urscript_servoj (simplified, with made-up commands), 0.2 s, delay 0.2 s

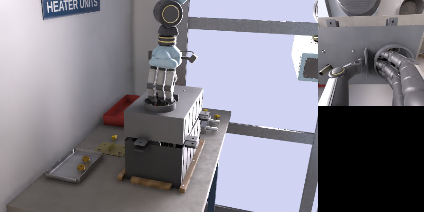R joints -10 35 9 121 -14 25 -56, 582 163 278, 0 -1 -100, 7 100 -1, 21, tips 0 -24 176, 30 32 177, 0 20 178, -30 34 178. Torso joints 657. Base. Camera 276 1221 651, 28 -89 -35, -95 -30 2
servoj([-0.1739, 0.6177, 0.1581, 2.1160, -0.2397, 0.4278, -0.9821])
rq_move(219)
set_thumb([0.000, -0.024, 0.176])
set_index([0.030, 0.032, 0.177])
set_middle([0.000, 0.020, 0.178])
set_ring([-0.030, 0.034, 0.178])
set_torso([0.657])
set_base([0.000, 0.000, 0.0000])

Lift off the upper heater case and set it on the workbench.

servoj([-0.1378, 0.4988, 0.2034, 2.1104, -0.2065, 0.5544, -1.0097])
rq_move(244)
set_thumb([0.000, 0.010, 0.158])
set_index([0.030, 0.015, 0.173])
set_middle([0.000, 0.003, 0.172])
set_ring([-0.030, 0.015, 0.173])
set_base([0.000, 0.000, 0.0002])
